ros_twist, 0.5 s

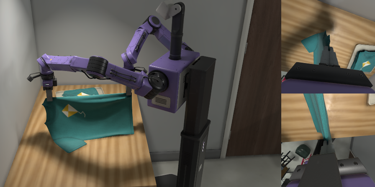R 266 126 232, 1 -1 -100, 64 -76 1, 4. L 598 407 231, 1 0 -100, 64 -77 0, 4. Base. Camera -544 1555 1069, 41 -79 -46, -88 -47 3

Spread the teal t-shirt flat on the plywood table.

right_twist: {linear: {x: -0.002, y: -0.015, z: 0.083}, angular: {x: -0.12, y: -0.10, z: 0.03}}
right_gripper: {position: 0.002}
left_twist: {linear: {x: -0.011, y: -0.006, z: 0.082}, angular: {x: -0.12, y: -0.10, z: 0.03}}
left_gripper: {position: 0.000}
cmd_vel: {linear: {x: 0.000, y: 0.000}, angular: {z: 0.000}}
